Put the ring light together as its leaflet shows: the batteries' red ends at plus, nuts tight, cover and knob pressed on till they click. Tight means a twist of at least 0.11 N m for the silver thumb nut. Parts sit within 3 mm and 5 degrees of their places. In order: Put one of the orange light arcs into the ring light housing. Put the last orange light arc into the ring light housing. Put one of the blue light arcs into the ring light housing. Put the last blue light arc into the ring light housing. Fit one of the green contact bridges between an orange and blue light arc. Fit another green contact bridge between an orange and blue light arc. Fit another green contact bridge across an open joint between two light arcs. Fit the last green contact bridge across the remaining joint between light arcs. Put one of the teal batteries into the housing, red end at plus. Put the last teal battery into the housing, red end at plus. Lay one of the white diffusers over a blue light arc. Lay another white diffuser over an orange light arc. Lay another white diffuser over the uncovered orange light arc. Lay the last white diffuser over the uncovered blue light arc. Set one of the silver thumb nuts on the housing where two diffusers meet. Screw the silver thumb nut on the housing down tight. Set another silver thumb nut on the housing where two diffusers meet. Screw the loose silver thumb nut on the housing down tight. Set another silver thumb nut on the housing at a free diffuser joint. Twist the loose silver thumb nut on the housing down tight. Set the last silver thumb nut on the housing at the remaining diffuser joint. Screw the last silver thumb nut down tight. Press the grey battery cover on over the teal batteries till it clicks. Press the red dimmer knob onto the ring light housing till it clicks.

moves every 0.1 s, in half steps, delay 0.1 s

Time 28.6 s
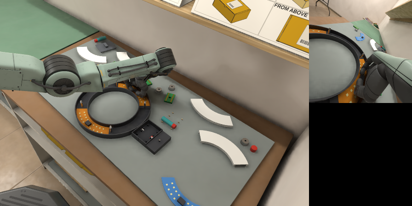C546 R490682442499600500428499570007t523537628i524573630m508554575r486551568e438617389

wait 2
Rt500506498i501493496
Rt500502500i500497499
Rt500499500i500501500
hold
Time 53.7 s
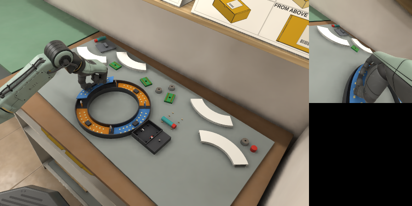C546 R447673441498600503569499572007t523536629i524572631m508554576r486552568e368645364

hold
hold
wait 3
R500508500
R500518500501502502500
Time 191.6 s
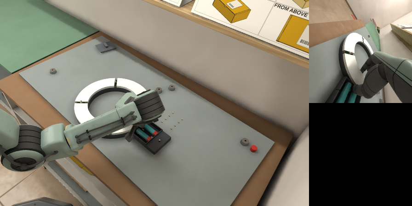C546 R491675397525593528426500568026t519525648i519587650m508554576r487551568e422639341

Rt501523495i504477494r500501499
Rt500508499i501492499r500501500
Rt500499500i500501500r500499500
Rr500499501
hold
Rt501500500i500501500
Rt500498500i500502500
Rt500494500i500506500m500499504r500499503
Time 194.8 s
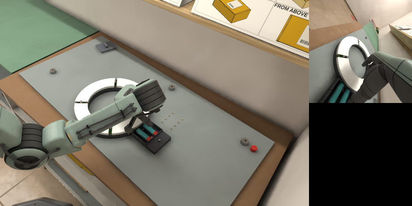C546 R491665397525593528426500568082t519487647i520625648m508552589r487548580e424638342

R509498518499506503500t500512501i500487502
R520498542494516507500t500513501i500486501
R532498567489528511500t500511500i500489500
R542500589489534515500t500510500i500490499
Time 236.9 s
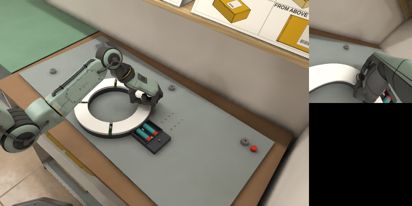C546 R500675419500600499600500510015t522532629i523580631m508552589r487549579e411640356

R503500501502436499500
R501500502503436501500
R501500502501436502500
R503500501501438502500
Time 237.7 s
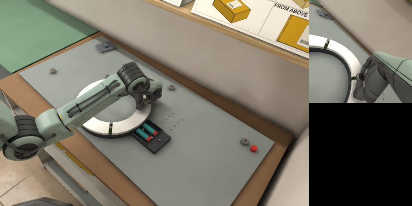C546 R501675420501600500542500591015t522532629i523580631m508552589r487548580e419638350

R500498500501478502500
R500500500
hold
hold
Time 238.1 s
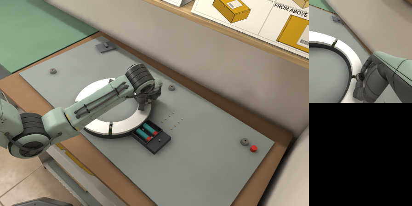C546 R501675420500600500533500594015t522532629i523580631m508552589r487548580e422637350

Ri500499500
R500500500500502500500t500504500i500496500
R500500500500504500500t500505500i501495500
Ri501495500
R500500500500504500500t500498500i501495500
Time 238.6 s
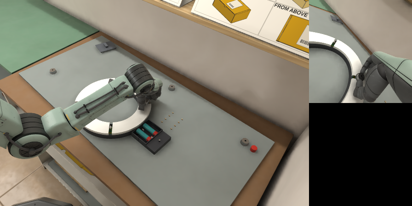C546 R501675420500600500535500594011t522534629i524576631m508552589r487548580e421637350

Rt500501498i500497498
R500502500500504500500t501508496i501492495m500500498r500500497
Rt502515494i502487493m500500496r500500496
R499498498500506500500t502515494i503485492
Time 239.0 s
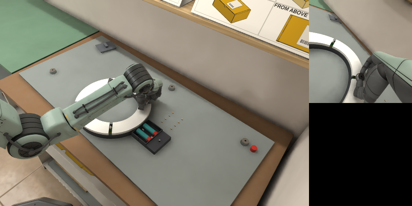C546 R501675420500600500538499593010t522535628i524575631m508552587r487549577e421638350

R499498498500520500500t502516494i503484492m500500496r500500497
R499500498498536501500i503483492m500500496r500500497
R497500499498548501500m500500496r500500497
R497500499500558500500m500500496r500501497
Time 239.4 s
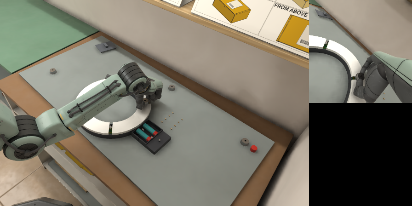C546 R501675420500600500560500580009t523535629i523575631m508553582r487549573e416640349

R497500499500564500500i503483491m500500496r500501497
R497500499498564501500
R497500499498564501500m500501497r500501497
R497500499498564501500
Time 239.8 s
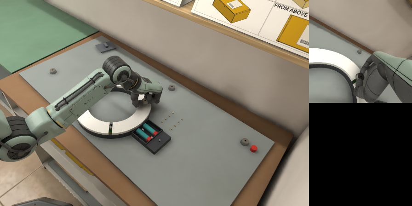C546 R501675419500600501591500542009t523535629i523575631m508553577r487550570e410641351

R496500500498564501500
R496500501498564501500t501515493r500502499
R496500501498564501500
R496500501498564501500
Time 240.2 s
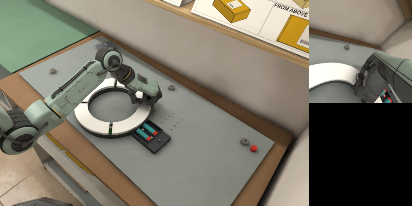C546 R500675419501600501600499494010t521535629i523575631m508554576r487552568e411639357

R496500500499564503500
R496502500499566503500
R496500500499566503500
R496500500499564503500
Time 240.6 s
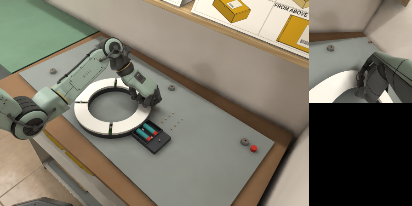C546 R500675419501600501585500448009t519536628i523575631m508554576r487552568e416634367

R499500503499564503500
R500500504499562503500
R499500503499548503500
R496500501499532503500
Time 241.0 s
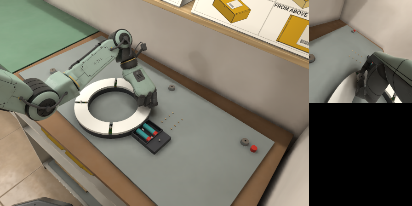C546 R500675419501600500558499418009t518536628i523575631m508554576r487552568e422628375

R496500500501516502500t508514494
R493500498501506504500
R498500501
hold
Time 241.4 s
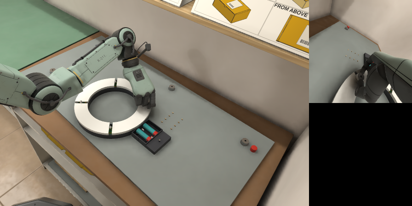C546 R499675419501600500550500413009t519536629i523575631m508554576r487552568e424625378

Rt505511495i503487493
Rt502504499i501495498
Rt500499500i500501500
hold
Rt500499500
Rt501498500i500501500
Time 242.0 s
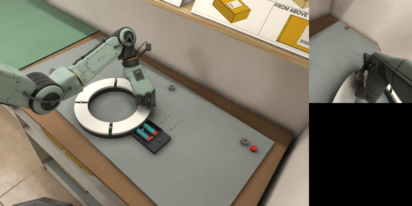C546 R499675419500600500549500413011t519535629i523576631m508554576r487552568e425625378

Rt500496500i499503500
Rt500496500i499504500
Rt501498500i500504499m500499503r500499503
Rt502501500i500502499m500500507r500498506
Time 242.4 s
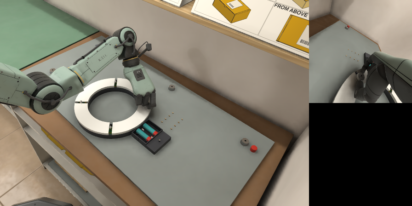C546 R499675419500600500549500413017t519531629i523580631m508554576r487552568e425625378

Rm500500507r500499506
Rt502501500m500500507r500499506
Rm500499506r500498505
Rm500499505r500498505
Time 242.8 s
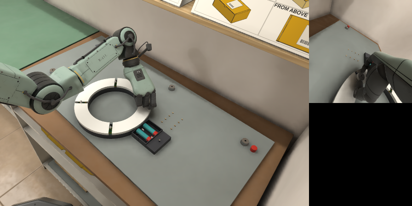C546 R499675419500600500549500413016t521532629i523581631m508553584r487550575e425625378

hold
Rt500498500i500502500
R500492500t500497500
R500484500
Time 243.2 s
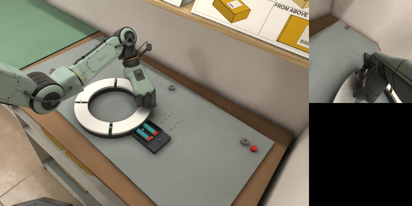C546 R499675419500600500549500413017t522531629i523582631m508552589r487548580e425625378

R504478505500496500500
R511476511500488500500
R521482522500474500500
R529494532500462500500
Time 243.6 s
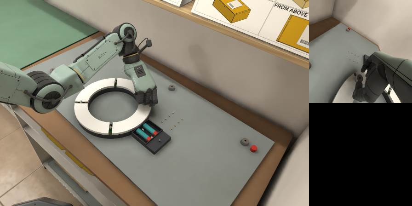C546 R501670421500600500555500417019t522529629i523583631m508552589r487548580e425624379

R536500538499452498500
R541500540499448498500
R542500542502446499500
R542500544502446499500
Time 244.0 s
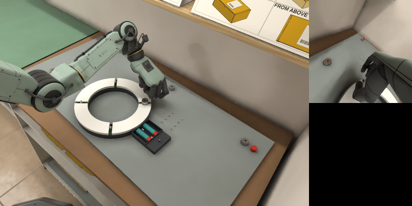C546 R509670430500600499582500442019t522529629i523583631m508552589r487548580e427623379

R542500542502446499500
R542500542502446499500
R543500541502446499500
R544500543504446499500
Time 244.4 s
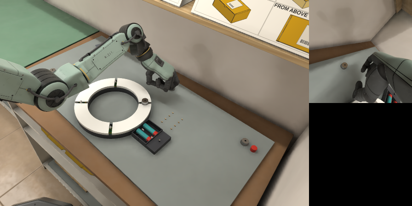C546 R519670439499600499598501480019t522529629i523583631m508552589r487548580e431621379

R542500542504448499500
R538502537503452497500
R530510529504462499500
R521520522502472499500
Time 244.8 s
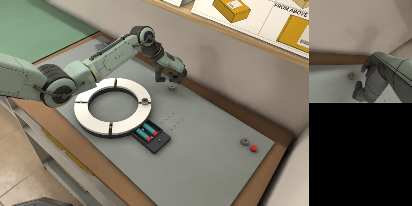C546 R527670447500600499599500514019t522529629i523583631m508552589r487548580e435618379

R513526512502484499500
R506528504502494499500
R501520502502498499500
R500512500
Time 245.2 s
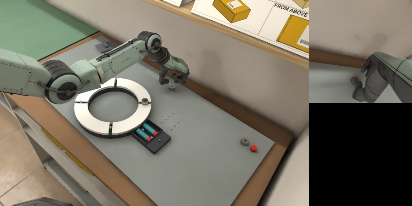C546 R530675450500600499596500528019t522529629i523583631m508552589r487548580e439615380

hold
hold
hold
R500508500
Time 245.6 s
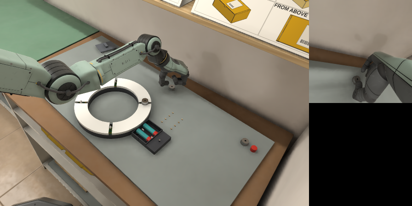C546 R530677450500600500596500529019t522529629i523583631m508552589r487548580e439615380

R499518498
R499526498
R499530498
R500522500
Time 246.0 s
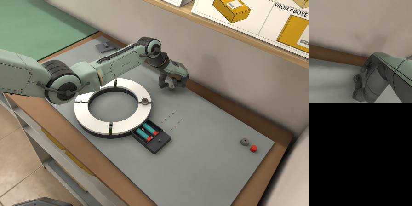C546 R530681450500600500596500528019t522529629i523583631m508552589r487548580e439615380

R500512500
hold
hold
hold
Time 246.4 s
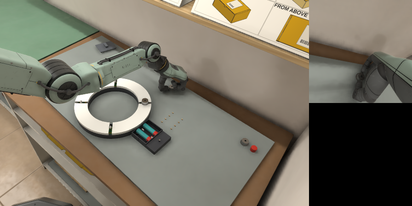C546 R530684450500600500596500528019t522529629i523583631m508552589r487548580e439615380

hold
Rt500504500i500496500
Rt500505500i500495500
Ri500495500
Ri501495500
Rt500502500i501495500
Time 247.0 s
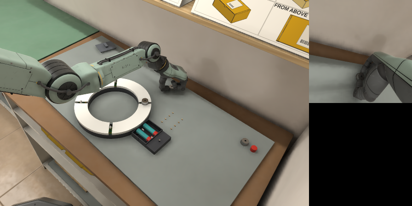C546 R530684450500600500596500528012t522534629i523578631m508552589r487548580e439615380

Rt500502500i501495500
Rt500499499i500499499
Rt500502498i500497498m500500498r500500498
Rt501506497i501495497m500500496r500500496
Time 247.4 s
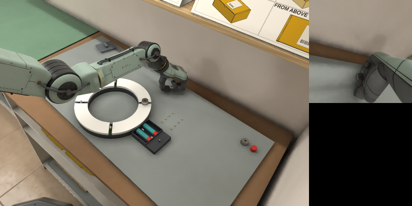C546 R530684450500600500596500528010t522534629i524575631m508552589r487548580e439615380

Ri501494497
R500494500t501506498i501492497m500500496r500500496
R498486501m500500496r500500497
R496468501500498500500m500500496r500500497
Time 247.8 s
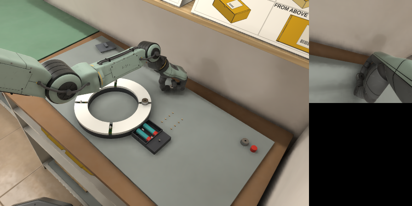C546 R530683450500600500596500528008t522536628i524575631m508552584r487548574e439615380

R494444500500494500500m500500496r500501497
R483438500500484500500
R466452500500472500500m500500496r500501497
R453472501500460500500
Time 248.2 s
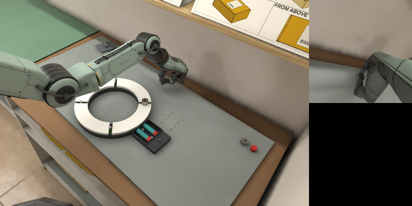C546 R527672450501600500593499537008t522536628i524575631m508552579r487549571e435620376

R447488501499454503500m500501498r500501497
R444498500499450503500
R442500500501450502500m500502499r500502499
R442502499501450502500
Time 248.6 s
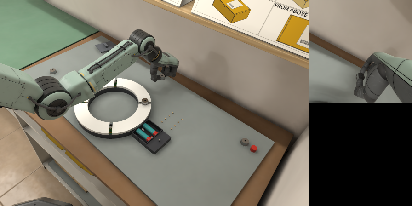C546 R515669451501600500574499567009t522536628i524575631m508553577r487551568e431626370

R442502500501450502500
R442502500501450502500
R442502500499448503500
R442500500499450503500
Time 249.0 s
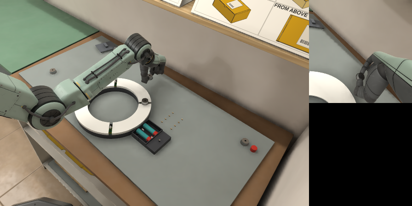C546 R502669451501600500544499590009t522536628i524575631m508554576r487552568e428629367

R443500502501450502500
R442502500501450502500
R442502500499450503500
R442500500499450503500
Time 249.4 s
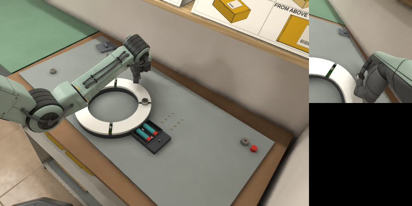C546 R489669451501600500507500600009t522536628i524575631m508554576r487552568e427630366

R443500502501450502500
R443500502501450502500
R443500502499450503500
R451502501499456503500
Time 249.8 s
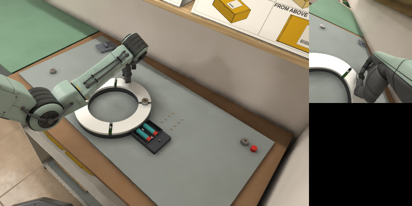C546 R476669451501600501469500595009t522536628i524575631m508554576r487552568e427629368

R462504502499468503500
R475506501499478503500
R487510499498488501500
R496510500500496500500
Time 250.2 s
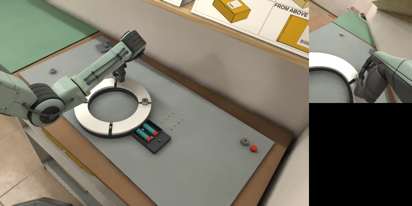C546 R469670452500600500448500586009t522536628i524575631m508554576r487552568e427628370

R498508501
hold
Rt501505498i502491495
hold
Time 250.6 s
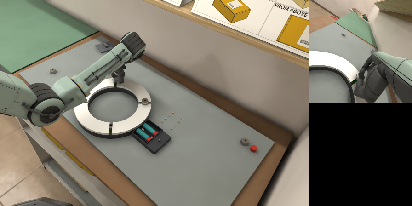C546 R468672452500600500448500585009t522536628i524575631m508554576r487552568e427628370

hold
hold
hold
R499500498503500501500
R501502497505500502500
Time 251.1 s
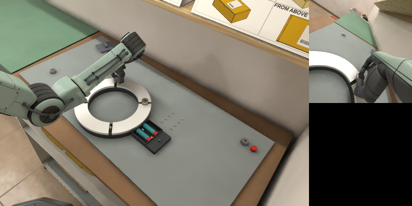C546 R468672452500600501448500585009t522536628i524575631m508554576r487552568e427628370

R501504497506500504500
R499504498506500504500
R499506498
R499510498
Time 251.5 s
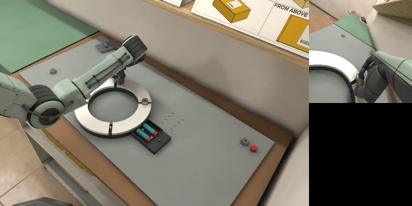C546 R469672451498600505448495585009t522536628i524575631m508554576r487552568e427629368

R498512501
R500510500
R500504500
hold
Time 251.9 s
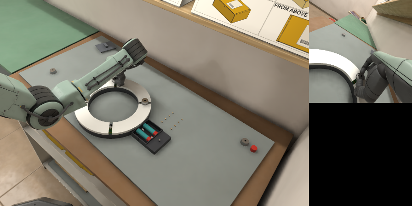C546 R468675451498600505448495585009t522536628i524574630m508554576r487552568e427629368

hold
R499500498500518500500t501507498i501490495
R499500498500538500500t502508498
R499500498500554500500
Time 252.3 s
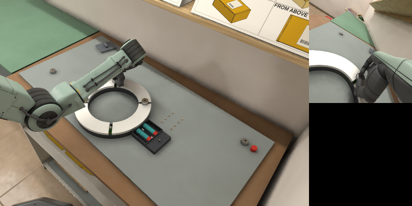C546 R469675451499600504460495592009t522536628i524574630m508554576r487552568e423632366

R499500498502564499500t502508497
R499500498502568499500
R499500498502570499500
R499500498502568499500
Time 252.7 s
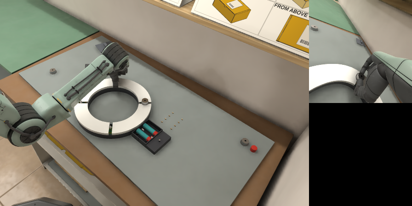C546 R469675451501600505511495599009t522536628i524574630m508554576r487552568e412639358

R499500498502566499500
R497500499500564500500
R497500499499564498500
R497500499501564497500
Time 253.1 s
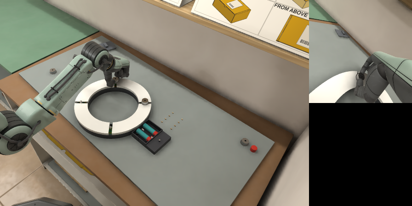C546 R469675450503600503557496582009t522536628i524574630m508554576r487552568e403642355

R497500499501562497500
R497500499500564500500
R497500499500566500500
R497500499499566498500
